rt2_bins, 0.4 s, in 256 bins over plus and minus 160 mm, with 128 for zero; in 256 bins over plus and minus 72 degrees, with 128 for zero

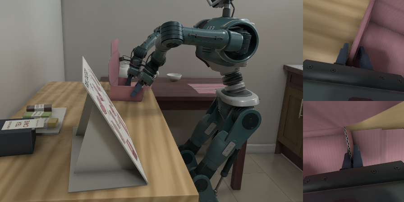R 505 -193 18, 37 -2 -93, -3 -100 1, 2. L 478 47 40, 58 4 -81, 2 -100 -4, 27. Base. Camera 552 1415 405, -12 -95 -28, -99 11 3

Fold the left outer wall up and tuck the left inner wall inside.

0 128 128 128 128 128 128 255 129 129 128 128 128 128 225 128 128 128
